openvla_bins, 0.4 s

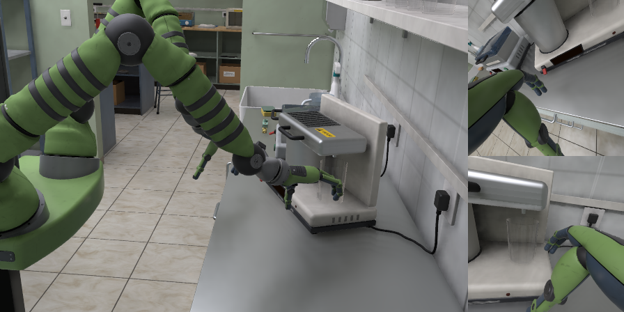R 203 116 1273, 30 65 70, 95 -26 -16, 110, tips 15 -21 143, 23 103 144, 6 104 144. L -55 52 1461, -13 92 37, -83 10 -54, 118, tips 15 27 141, 23 -110 144, 6 -110 144. Camera 1484, 3 -94 -34

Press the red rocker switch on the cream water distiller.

110 141 131 78 113 125 238 128 128 128 128 128 128 128 128 128 128 150 124 127 129 113 255 128 128 128 128 128 128 128 128 128
